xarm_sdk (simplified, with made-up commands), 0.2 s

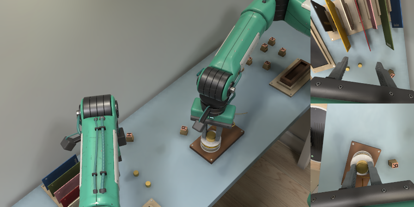R 449 38 859, 1 1 -100, 96 29 1, 28. L 608 278 897, 1 0 -100, 78 -62 0, 67. Camera 131 640 1785, 42 -50 -76, -81 -58 -7
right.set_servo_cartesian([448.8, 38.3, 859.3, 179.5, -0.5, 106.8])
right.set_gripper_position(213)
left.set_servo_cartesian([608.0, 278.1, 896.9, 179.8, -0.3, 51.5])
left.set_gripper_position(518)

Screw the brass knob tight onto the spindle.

right.set_servo_cartesian([449.0, 38.6, 859.6, 179.5, -0.5, 106.9])
right.set_gripper_position(337)
left.set_servo_cartesian([608.0, 278.3, 896.9, 179.9, -0.4, 51.5])
